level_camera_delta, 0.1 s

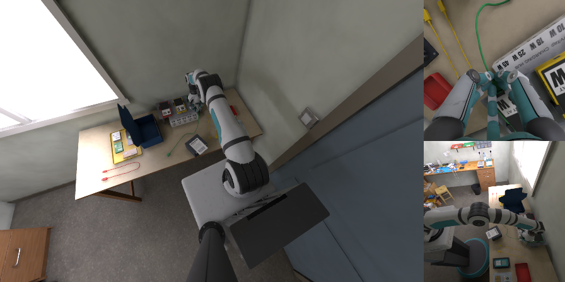R -119 865 739, 4 98 -18, -36 18 92, 13, tips 0 -15 147, 13 -5 147, 11 8 146, -12 7 146, -13 -6 147. Base. Camera 1824, 0 88 47, 100 0 0

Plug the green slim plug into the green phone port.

R496499511502500501507t500507496i500501500m470510490r529514492l501501500 B500500500
